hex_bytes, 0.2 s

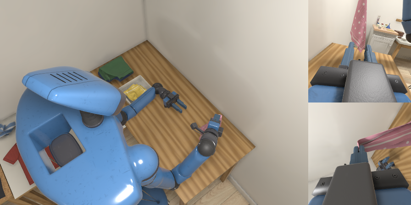R 257 1153 611, 37 37 86, -11 93 -35, 2. L 106 1359 784, 68 -7 -73, -73 0 -68, 29. Base. Camera 2378, -4 85 52, 100 5 0

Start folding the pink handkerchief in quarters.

8598268B77038036EAF2D800800800800800800B1D800800800
